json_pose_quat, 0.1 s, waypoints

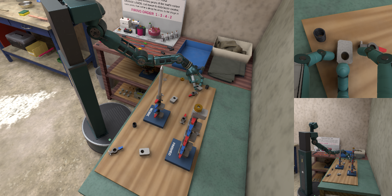R 565 -486 18, -9 -66 -74, -95 28 -13, 49, tips 0 -31 145, 40 23 153, 19 -11 99. Base. Camera -241 -1007 842, 39 56 -73, 83 -56 2
{"arm": {"position": [0.565, -0.486, 0.018], "rotation": [0.245, 0.539, -0.763, 0.261], "gripper": 0.049, "thumb": [0.000, -0.031, 0.145], "index": [0.040, 0.023, 0.153], "middle": [0.019, -0.011, 0.099]}, "base": [0.000, 0.000, 0.000]}

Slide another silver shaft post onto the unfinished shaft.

{"arm": {"gripper": 0.043, "thumb": [0.000, -0.026, 0.145], "index": [0.032, 0.018, 0.153], "middle": [0.019, -0.010, 0.099]}, "base": [0.000, 0.000, 0.001]}
